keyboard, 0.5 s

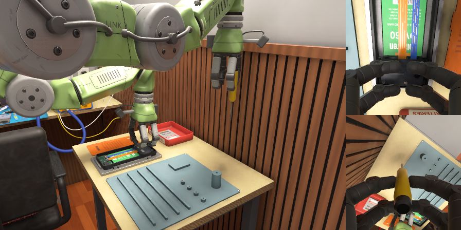R 134 157 630, 0 100 0, -38 0 -93, 11, tips 19 -14 130, 18 13 131, -18 6 130, -18 -6 130. L -99 369 737, -6 100 -4, -54 0 84, 6, tips 18 11 131, 18 -11 131, -18 -11 130, -18 11 131. Base. Camera 1218, 0 34 94, 100 0 0

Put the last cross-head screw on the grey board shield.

R> x11 L> d51 r2 s83 x1
